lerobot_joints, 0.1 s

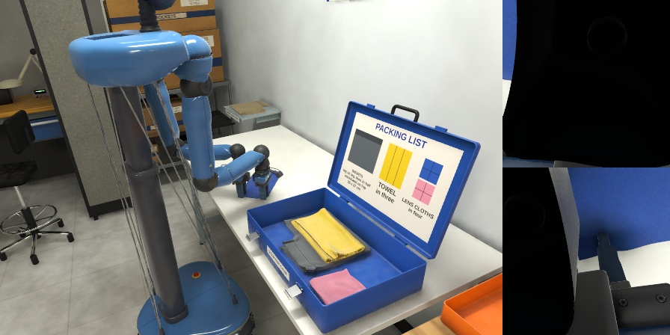R joints -11 -9 105 1 -94 -114, 379 -156 13, 3 2 -100, 82 57 4, 28. L joints -52 1 95 -2 -96 -3, 309 -69 13, 3 1 -100, -82 -57 -3, 30. Torso joints 737. Base. Camera -447 -1327 850, 49 76 -43, 82 -57 -7
{"right_j1.pos": -10.6, "right_j2.pos": -9.2, "right_j3.pos": 105.5, "right_j4.pos": 0.8, "right_j5.pos": -94.4, "right_j6.pos": -114.3, "right_grip.pos": 30, "left_j1.pos": -52.0, "left_j2.pos": 1.2, "left_j3.pos": 94.7, "left_j4.pos": -1.8, "left_j5.pos": -95.6, "left_j6.pos": -3.0, "left_grip.pos": 32, "t1.pos": 737.4, "forward.pos": 0.0, "left.pos": 0.0, "turn_left.pos": 0.0}

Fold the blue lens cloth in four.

{"right_j1.pos": -10.7, "right_j2.pos": -8.6, "right_j3.pos": 104.4, "right_j4.pos": 0.9, "right_j5.pos": -94.3, "right_j6.pos": -114.2, "right_grip.pos": 24, "left_j1.pos": -51.2, "left_j2.pos": 1.4, "left_j3.pos": 93.9, "left_j4.pos": -1.3, "left_j5.pos": -95.3, "left_j6.pos": -3.9, "left_grip.pos": 28, "t1.pos": 736.8, "forward.pos": 0.1, "left.pos": 0.1, "turn_left.pos": 0.0}
